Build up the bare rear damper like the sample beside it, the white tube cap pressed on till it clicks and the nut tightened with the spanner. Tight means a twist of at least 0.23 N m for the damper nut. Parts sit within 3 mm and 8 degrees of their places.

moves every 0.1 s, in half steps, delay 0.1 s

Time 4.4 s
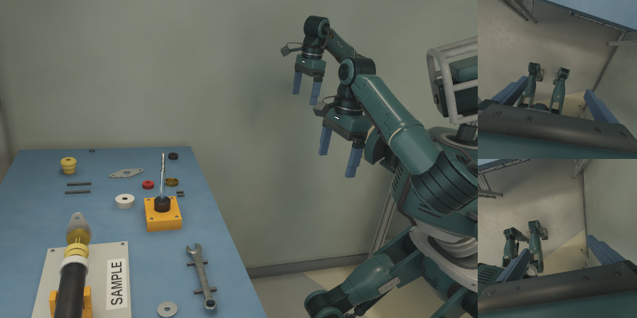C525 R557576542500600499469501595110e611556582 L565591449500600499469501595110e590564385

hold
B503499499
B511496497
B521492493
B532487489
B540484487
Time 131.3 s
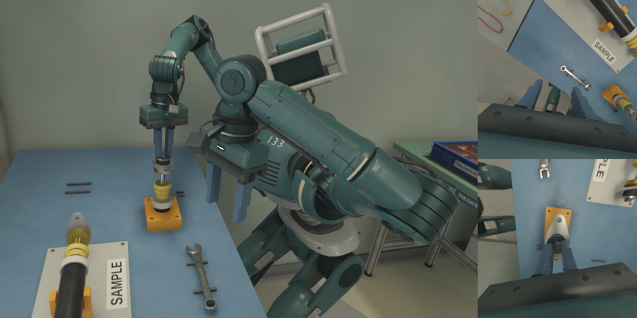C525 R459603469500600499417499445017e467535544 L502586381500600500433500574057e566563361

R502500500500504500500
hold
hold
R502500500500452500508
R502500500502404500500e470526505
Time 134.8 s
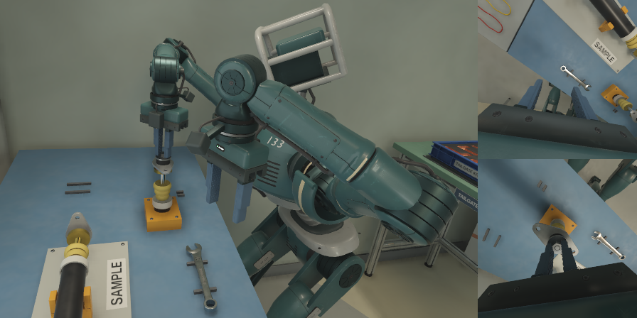C525 R459603469500600499588500452017e451553545 L502586381500600500433500574057e566563361

R502500502500612500500
R502500502500612498500e526468501
R502500502500614498500
R504500502500614500500
R504500502500612500500
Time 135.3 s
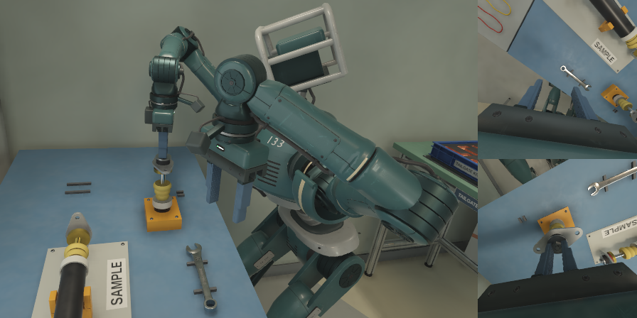C525 R459603469500600499501499400017e458544545 L502586381500600500433500574057e566563361

R504500502500612498500e536466496
R504500500500612498500
R502500500500606498500
R502500500500566500500
R502500500500524500500
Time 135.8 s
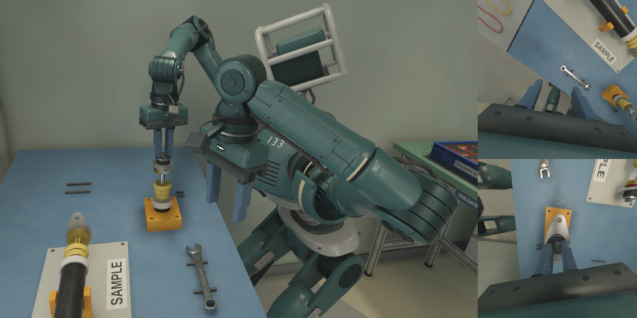C525 R459604469500600499417499445017e467535544 L502586381500600500433500574057e566563361

hold
hold
R502500500500452500514
R502500500500406500508
R500500500502388500500
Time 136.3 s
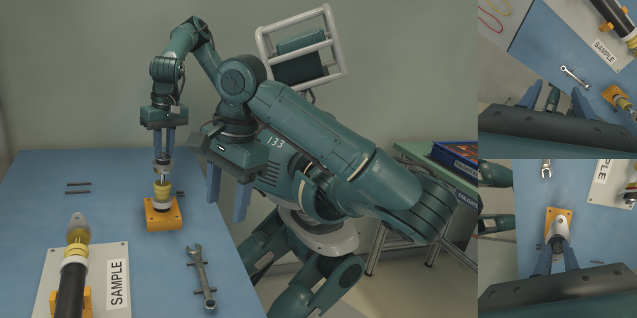C525 R460603469499600499429499430026e467536544 L502586381500600500433500574057e566563361

R500500500502388500500e468530502
R500500500500388500500
R500500500500388500500
R498500500500388500500e474530501
R500500498500388500500
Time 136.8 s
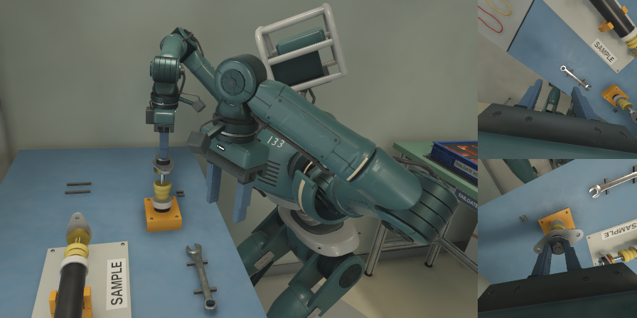C525 R460603469500600500526500403025e457545545 L502586381500600500433500574057e566563361

R500500500500390500500
R500502500500390500500
R500502500500390500500e481524496
R500500500500386500500
R500500500500388502500
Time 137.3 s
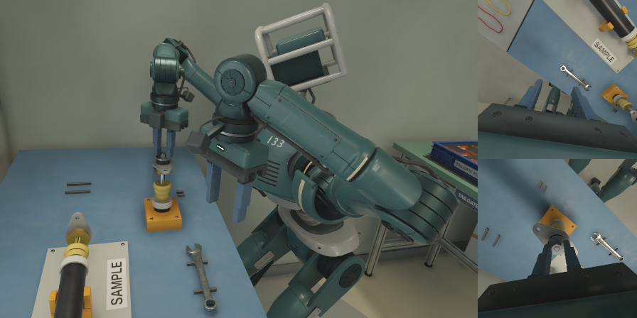C525 R459603469500600499596500473025e451553545 L502586381500600500433500574057e566563361

R500500500502388502500
R500500500502388500500e485524494
R500500500502388500500
R500500500500388500500
R500500500500388500500e487526493
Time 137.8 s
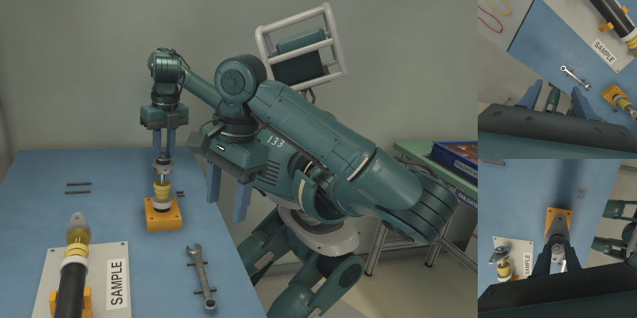C525 R460603469499600500571501570025e447560543 L502586381500600500433500574057e566563361

R500500500502388500500
R500500500502396500500
R500502500500436500500
R500502500500476500500
R500500500
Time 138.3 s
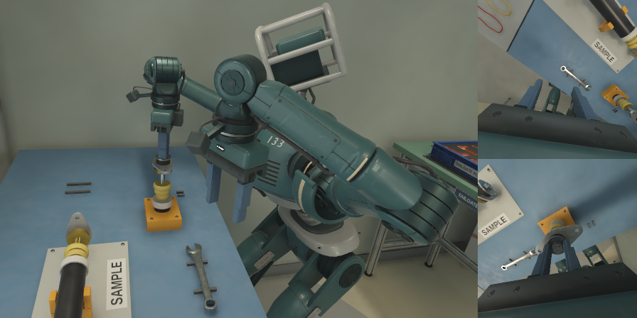C525 R460604469500600499498501600025e443567541 L502586381500600500433500574057e566563361

hold
R500500500500504500491
R500500500500512500500
R500500500500526500500e506488503
R500500500500558500500
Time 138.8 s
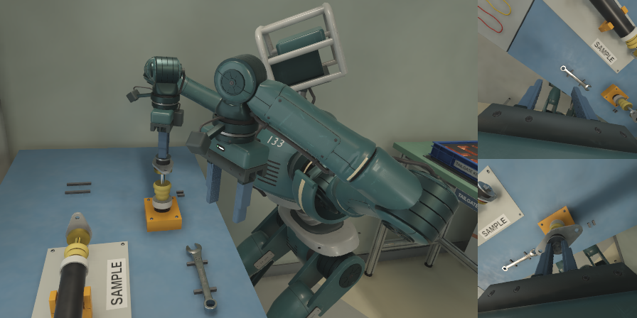C525 R459603469500600500504500600017e443567541 L502586381500600500433500574057e566563361

R500500500500590500497
R500500500498604500500
R500500500498602500496e513474509
R500500500500576500508
R500500500500550500500
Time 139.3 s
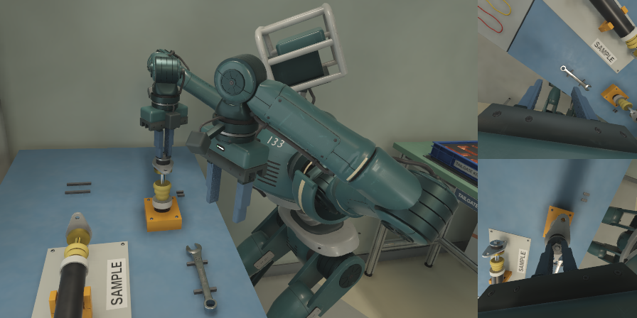C525 R459604469500600500575500566017e446561543 L502586381500600500433500574057e566563361

R500500500500536500500
R500500500500534500500
R500500502500534500500
R500500502498534500500
R502500502498536500500
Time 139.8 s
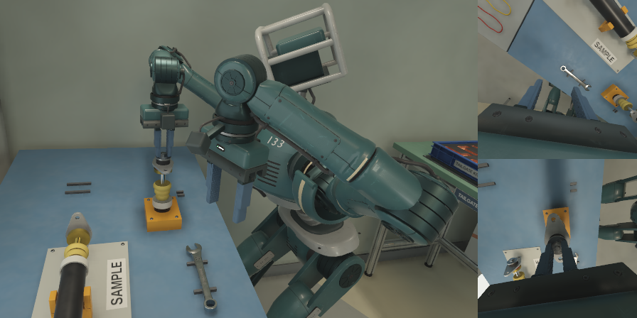C525 R459604469500600500593500536017e448559543 L502586381500600500433500574057e566563361

R502500502500536500500e508486503
R502500502502534500500
R502500502500534500500
R502500502500534500500
R502500502500534500500
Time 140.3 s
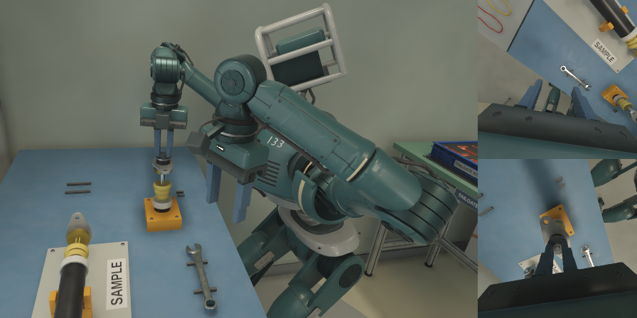C525 R459604469499600499600501503017e449556544 L502586381500600500433500574057e566563361

R502500502500534498500
R502500502500534498500
R500500500500496500500
hold
hold
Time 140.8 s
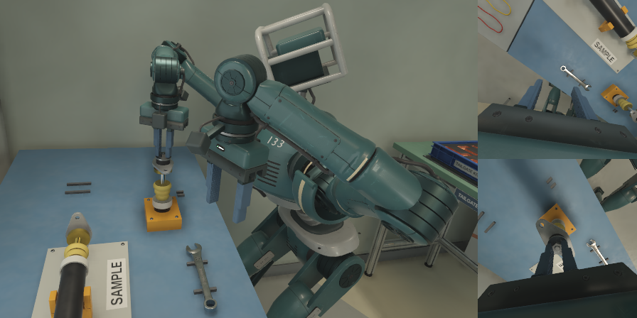C525 R459604469500600499599500487017e450555545 L502586381500600500433500574057e566563361

hold
hold
R500500500500522500500
R500500500500542500500
R500500500500550500500
R500500500500550500500
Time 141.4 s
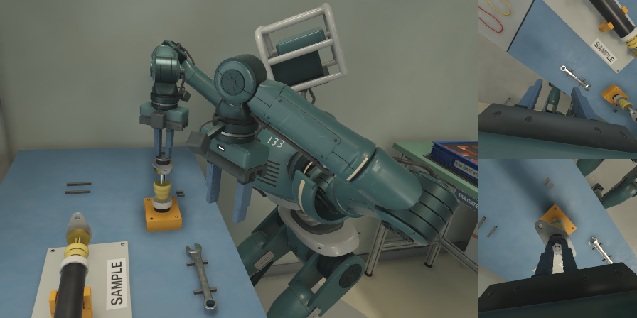C525 R459604469499600499596500473017e450554545 L502586381500600500433500574057e566563361

R500500500500550500500e513482505
R500500500498550500500
R500500500498550500500
R500500500500550500500
R500500500500548500500
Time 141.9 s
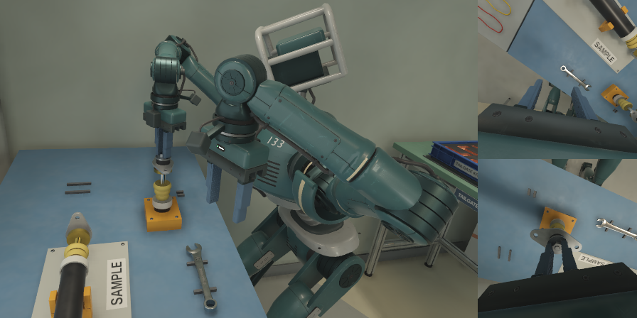C525 R459604469499600499573500432017e453550545 L502586381500600500433500574057e566563361

R502500500500550500500
R502500500500550498500
R502500500500550498500
R502500500500550500500e514482502
R502500500498550500500
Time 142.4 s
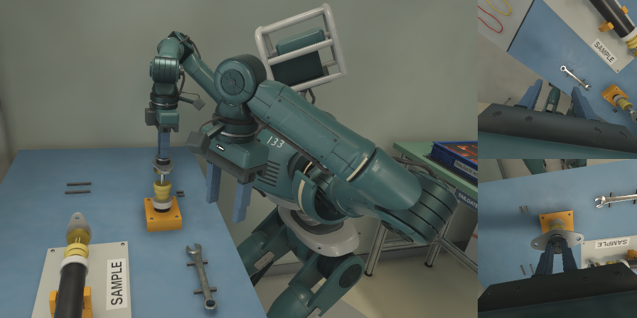C525 R459604469499600499534500406017e455547545 L502586381500600500433500574057e566563361

R502500500498548500500
R502500500500546498500
R502500500500536498500
R502500500500524500500
R502500500500516500500
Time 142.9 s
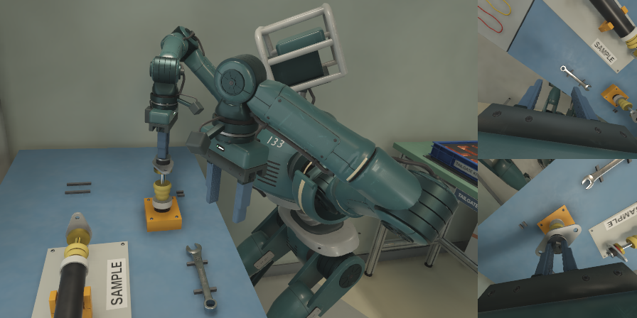C525 R459604469499600499492499400017e459544545 L502586381500600500433500574057e566563361

R502498500500516500500
R502498500500516500500
R502498500500514500500
R502498500500508500500
hold
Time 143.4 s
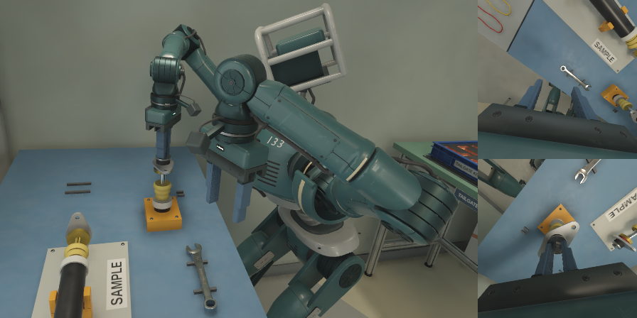C525 R459604469499600499476499403017e460542545 L502586381500600500433500574057e566563361

hold
R502498500500454500515e490510501
R502498500500406500508
R500500500500388500500
R498502500502386500500e476530499
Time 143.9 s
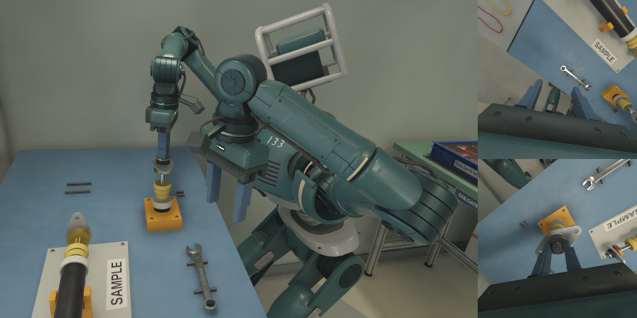C525 R460603469499600499508499400026e458545545 L502586381500600500433500574057e566563361

R498500500502388500500
R500500500500388500500
R500500500500388502500
R500500500500388502500e483524496
R500500500502388500500
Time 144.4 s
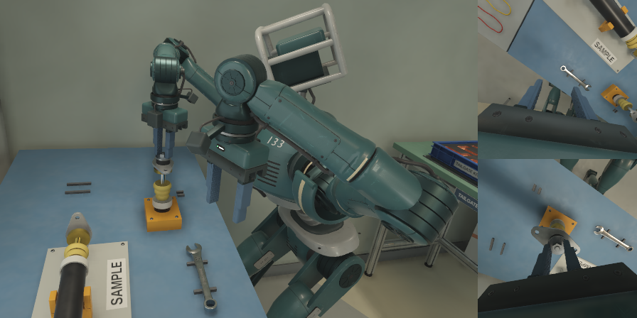C525 R459603469499600499591500458025e451553545 L502586381500600500433500574057e566563361

R500500500502396500500
R500502500500436500500
R500500500500476500500
R500500500
hold
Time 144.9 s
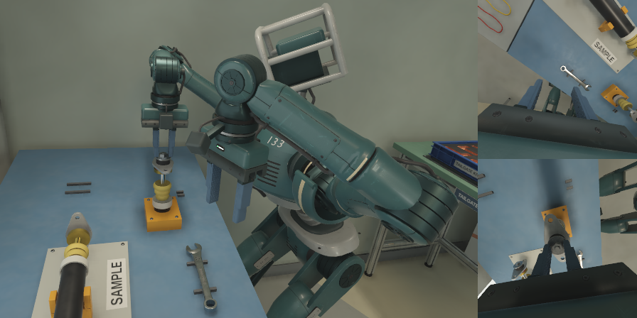C525 R459603469499600499596501527025e448558544 L502586381500600500433500574057e566563361

R500500500500502500491
R500500500
hold
hold
R500500500500504500497
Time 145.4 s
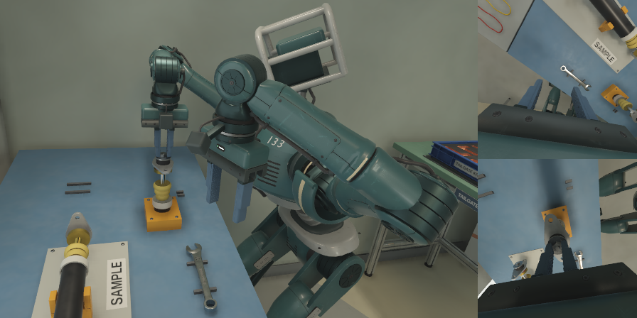C525 R459603469500600499596501527017e448558544 L502586381500600500433500574057e566563361

R500500500500520500500
R500500500500540500496e508486503
R500500500500548500508
R500500500500550500500
R500500500498550500500
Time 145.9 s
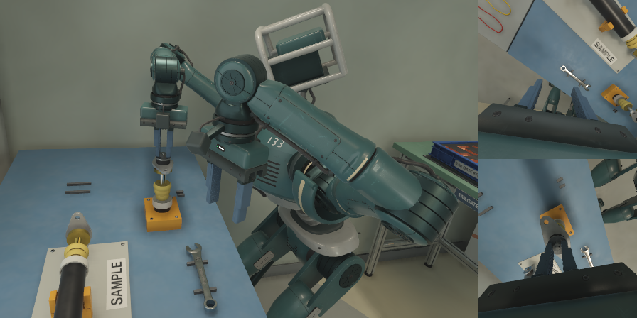C525 R459603469499600499600501502017e449556544 L502586381500600500433500574057e566563361

R500500500498550500500
R500500500500550500500
R500500500500548500500e510484503
R500500500500536500500
R500500500500522500500
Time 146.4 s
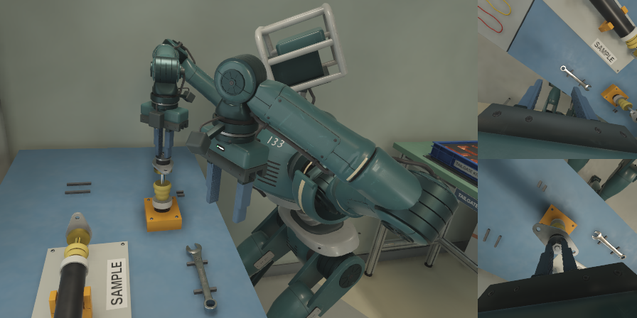C525 R459603469499600499590500457017e451553545 L502586381500600500433500574057e566563361

R500500500500516500500
R500500500500496500500
hold
hold
hold
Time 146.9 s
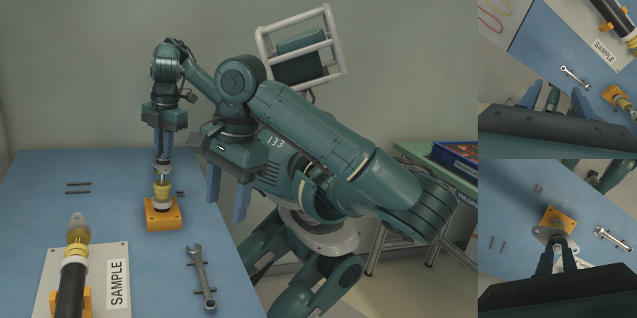C525 R459603469499600499587500450017e452552545 L502586381500600500433500574057e566563361

hold
R500500500500500500517
hold
hold
hold
hold
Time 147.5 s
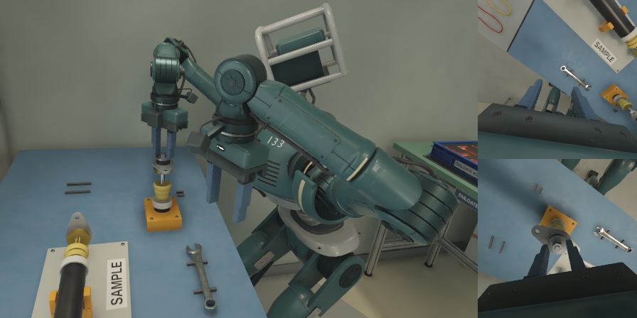C525 R459603469499600499587500450034e451552545 L502586381500600500433500574057e566563361

hold
R500482498
R499464492
R501466470
R500480448
R498492446
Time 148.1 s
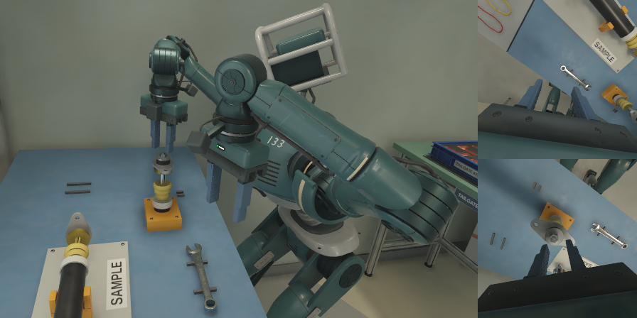C525 R459598465499600499587500450034e452550542 L502586381500600500433500574057e566563361

R497498460
R500500480
hold
hold
hold
B496502500
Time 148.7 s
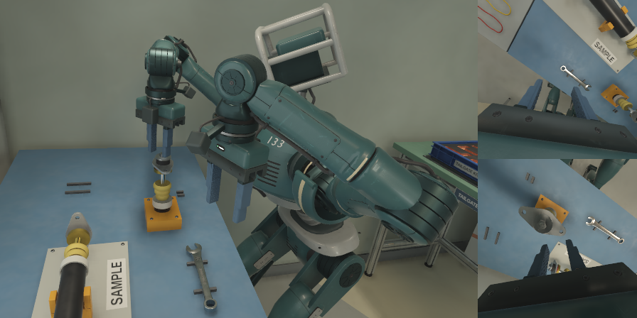C525 R459597458499600499587500451034e453550533 L502586381500600500433500574057e566563361

B486506499
R502500500 B471512498
B459517497
B452520497
B450521497
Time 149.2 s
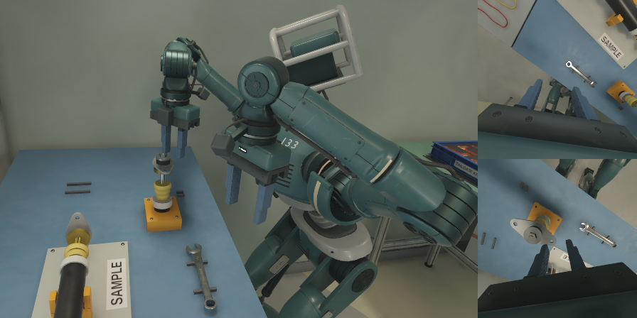C525 R470597459500600499587500450034e465550534 L513586381500600500434500575057e577563361

B455519497
B466515498
B480509499
hold
hold
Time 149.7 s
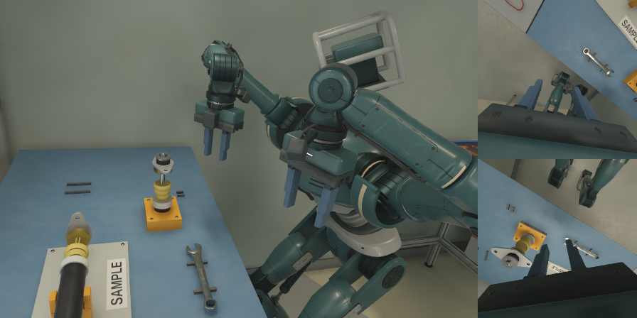C525 R494597460499600499586500449034e488550535 L535586382499600500434499575057e599563362

hold
hold
hold
hold
R499510492500516500510
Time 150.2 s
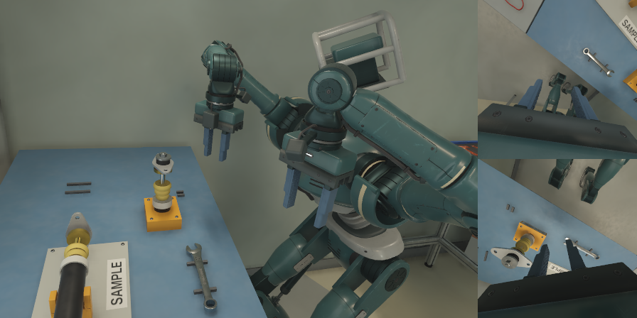C525 R493597460499600499586500449034e488550535 L535586382500600500434500575057e599563362

R498518484500530500500
R498522480500536500500
R496522482500538500500
R498522482500538500500
R498520482500538500500
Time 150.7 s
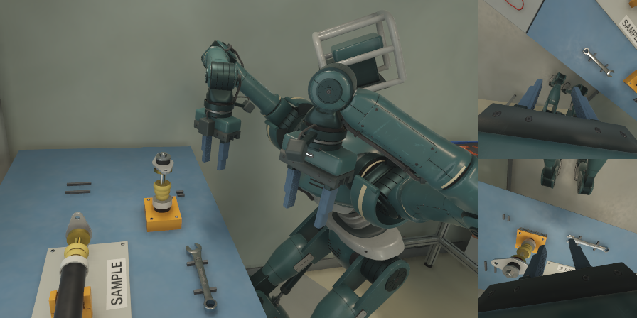C525 R492602456499600500571500429044e488549532 L535586382500600500434500575057e599563362

R498522482498538500500
R498522480498536500500
R496522482500536500500
R496520482500538500500
R498522482500538500500
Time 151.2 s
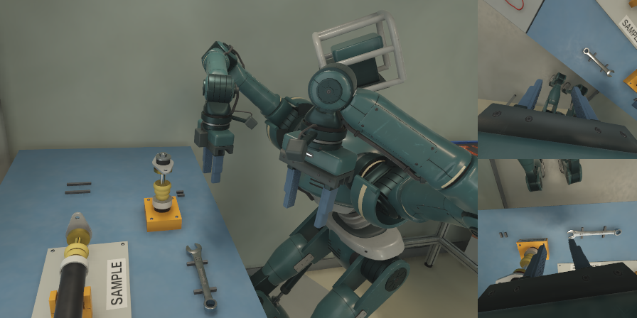C525 R492607451499600500542500409044e489549527 L535586382500600500434500575057e599563362

R498522482500536500500
R498522480500536500500
R498520480498536500500e510494481
R498522482500538500500
R496520482500538500500
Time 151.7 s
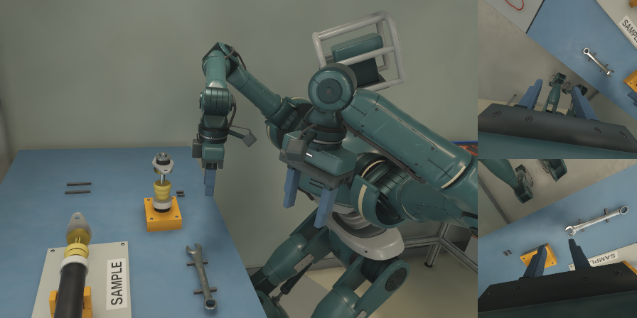C525 R491614446500600500508500400044e490549521 L535586382500600500434500575057e599563362

R496522482500536500500
R498522482500536500500
R498522480498536500500
R498522482500538500500
R498522482500538500500
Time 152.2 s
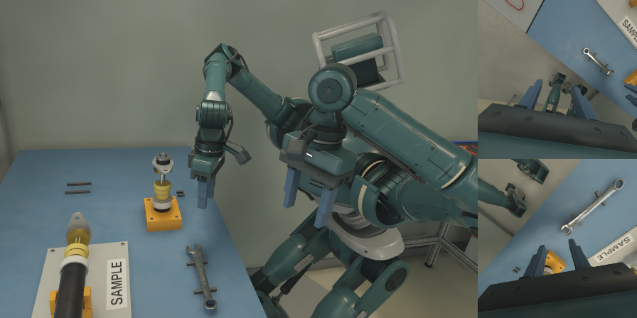C525 R490620441500600500473500404044e492549515 L535586382500600500434500575057e599563362

R496522482500536500500
R496520482500536500500
R498520480500538500500
R498522480498536500500
R498522482498536502500
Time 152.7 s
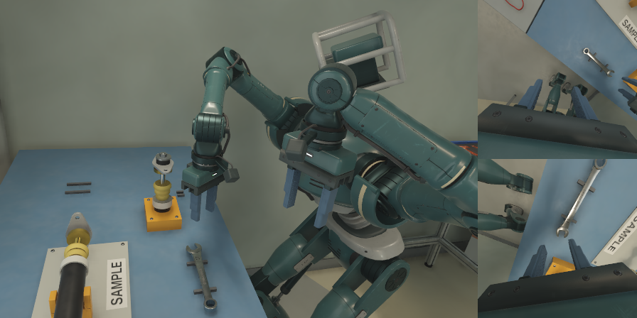C525 R490625436500600500441501419044e494551509 L535586382500600500434500575057e599563362

R496522482500538500500
R498520480500538500500
R498522482500536500500
R498522482500536500500
R496522482500538500500
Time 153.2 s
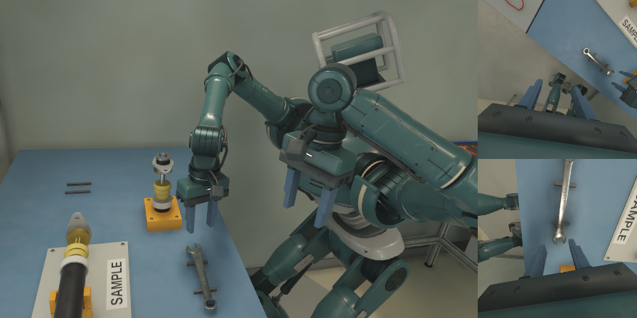C525 R489631431500600500417500444044e496553503 L535586382500600500434500575057e599563362

R496520482498536500500
R498518484500530500500
R499514488500524500500
R499508494
hold
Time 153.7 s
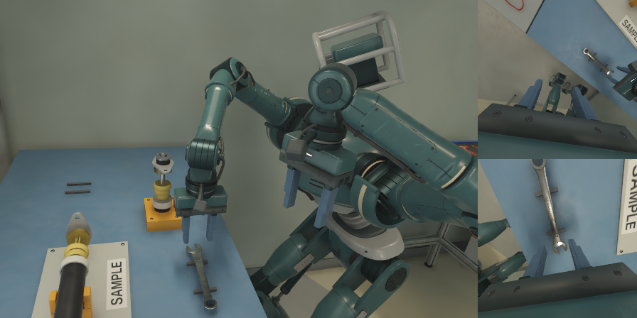C525 R488637427500600500404500472044e498555497 L535586382500600500434500575057e599563362

hold
R500500500500500500500
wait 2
R505514489
R509530477
R513540472
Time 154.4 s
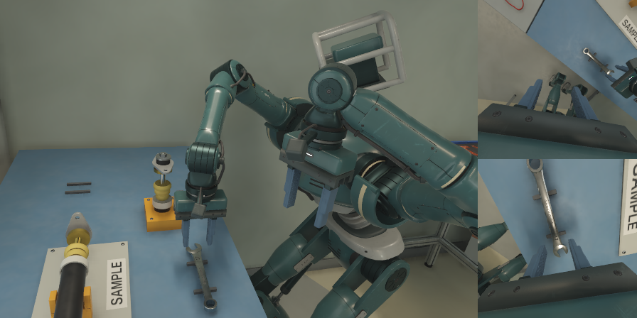C525 R489639425500600500404500473044e498556496 L535586382500600500434500575057e599563362

R511542475
R508540483498498502500
R503538492
R502530498500500500500
R500520500
